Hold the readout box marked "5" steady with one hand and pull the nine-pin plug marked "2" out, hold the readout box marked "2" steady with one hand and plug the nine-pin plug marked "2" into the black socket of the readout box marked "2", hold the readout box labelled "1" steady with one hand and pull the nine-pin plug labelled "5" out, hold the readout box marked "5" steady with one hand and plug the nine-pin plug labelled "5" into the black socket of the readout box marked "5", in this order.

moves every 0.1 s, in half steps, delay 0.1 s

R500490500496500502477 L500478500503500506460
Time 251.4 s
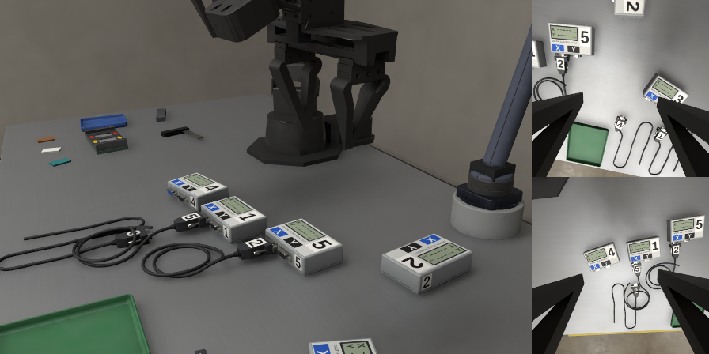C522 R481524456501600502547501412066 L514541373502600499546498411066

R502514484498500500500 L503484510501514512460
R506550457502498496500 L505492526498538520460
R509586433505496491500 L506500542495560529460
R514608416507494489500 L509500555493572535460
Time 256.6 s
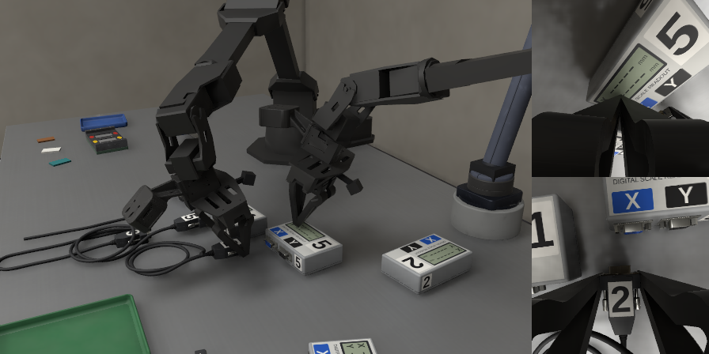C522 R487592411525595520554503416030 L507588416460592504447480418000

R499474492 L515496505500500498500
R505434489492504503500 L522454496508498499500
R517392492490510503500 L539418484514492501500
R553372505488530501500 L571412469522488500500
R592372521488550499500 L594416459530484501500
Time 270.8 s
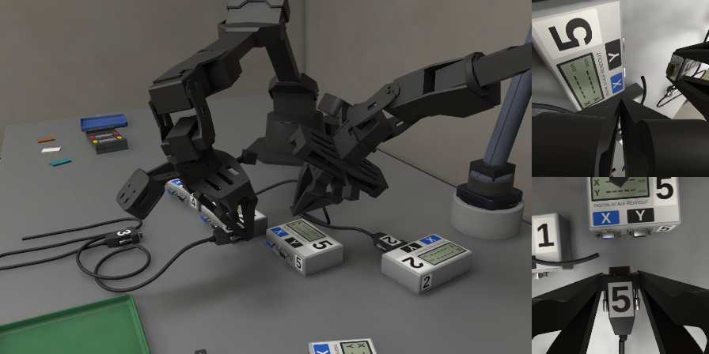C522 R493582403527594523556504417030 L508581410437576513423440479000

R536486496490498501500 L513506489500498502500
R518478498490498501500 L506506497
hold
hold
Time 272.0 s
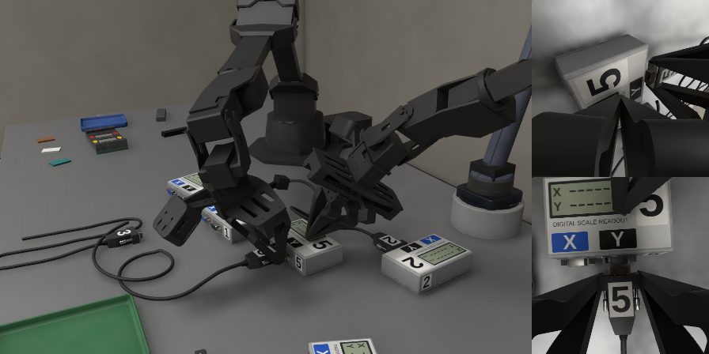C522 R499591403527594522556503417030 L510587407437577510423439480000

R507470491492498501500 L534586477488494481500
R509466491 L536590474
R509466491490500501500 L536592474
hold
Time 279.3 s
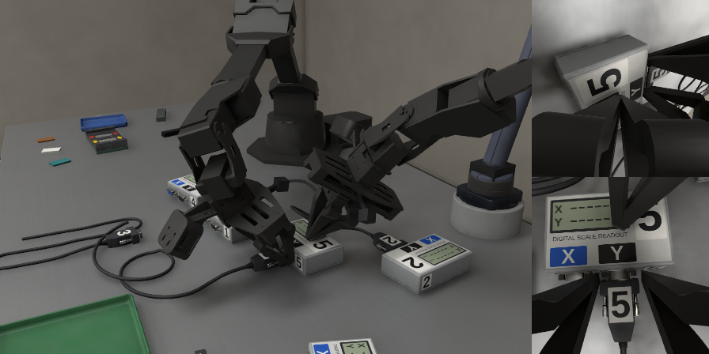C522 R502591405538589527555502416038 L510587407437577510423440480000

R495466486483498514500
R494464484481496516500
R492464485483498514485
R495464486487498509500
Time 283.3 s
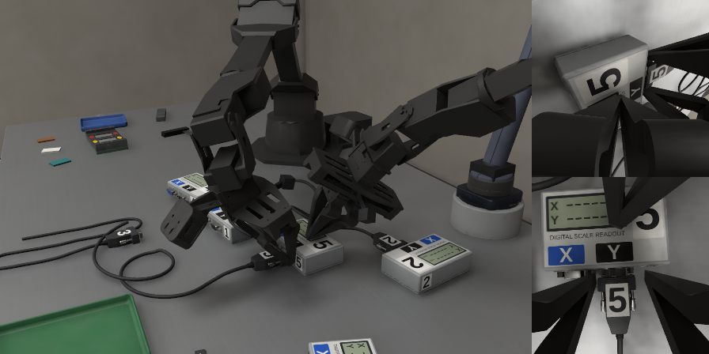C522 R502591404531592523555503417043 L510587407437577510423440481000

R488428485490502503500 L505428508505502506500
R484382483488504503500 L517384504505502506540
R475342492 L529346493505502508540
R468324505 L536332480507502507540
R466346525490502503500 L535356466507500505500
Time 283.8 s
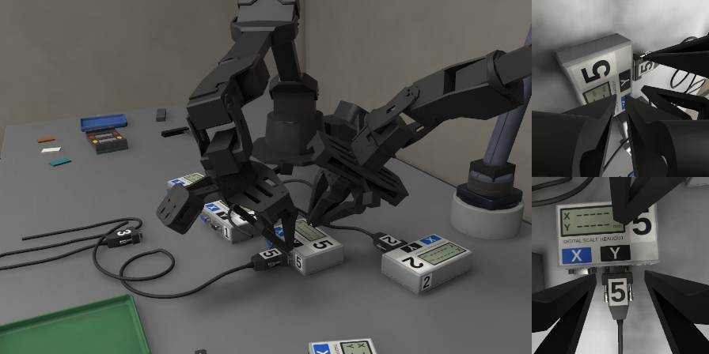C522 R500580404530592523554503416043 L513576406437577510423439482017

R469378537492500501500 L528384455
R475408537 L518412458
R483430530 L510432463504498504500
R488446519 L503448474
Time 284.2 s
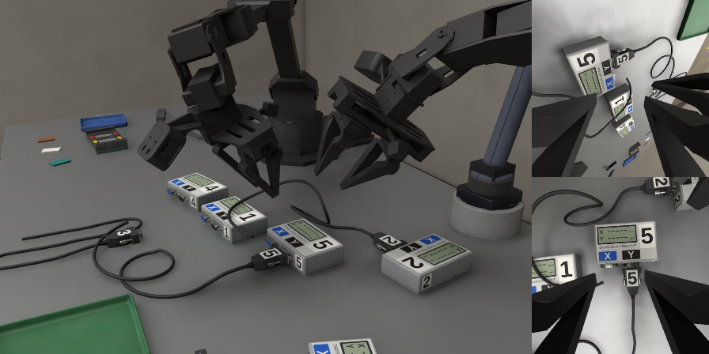C522 R496566409531592522554502416043 L518563400437577511423439482043

hold
L499464492
hold
hold
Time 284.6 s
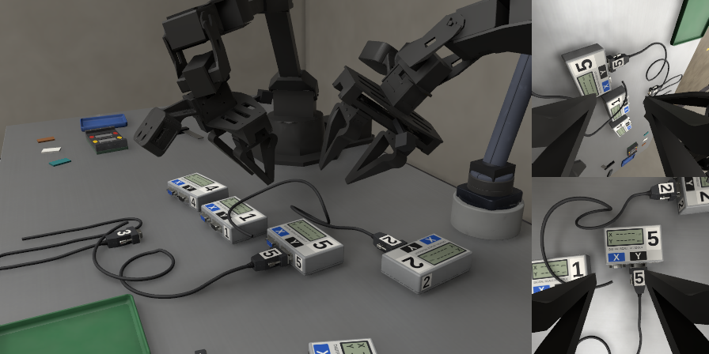C522 R496564410531592523554502416043 L518561398437577510422440481043

hold
hold
hold
hold
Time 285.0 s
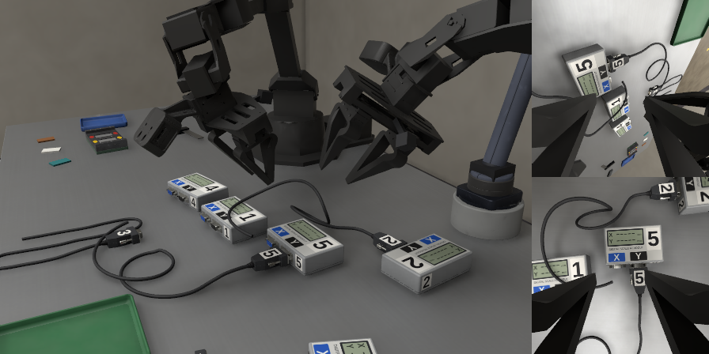C522 R496564410531592523554502416043 L518561398437577510422440481043

hold
hold
hold
hold
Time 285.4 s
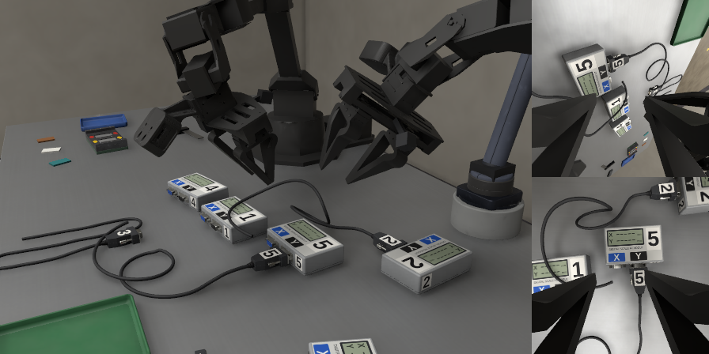C522 R496564410531592523554502416043 L518561398437577510422440481043

done
